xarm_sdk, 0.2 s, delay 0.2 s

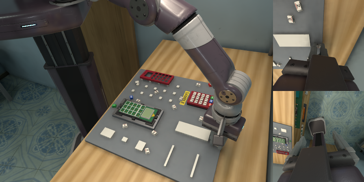R 341 -77 287, 0 0 -100, 0 -100 0, 94. L 378 607 28, 0 0 -100, 62 78 0, 14. Base. Camera 716 427 572, -74 -9 -67, -1 99 -12
right.set_servo_cartesian([341.5, -76.5, 286.8, 179.9, 0.1, 0.0])
right.set_gripper_position(850)
left.set_servo_cartesian([378.3, 607.1, 27.9, -179.9, 0.1, 141.6])
left.set_gripper_position(128)
base.move(0.0, 0.0, 0.0)

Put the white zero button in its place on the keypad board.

right.set_servo_cartesian([341.5, -76.5, 286.8, 180.0, 0.0, 0.0])
left.set_servo_cartesian([377.2, 605.2, 45.0, -179.9, 0.1, 141.1])
left.set_gripper_position(93)
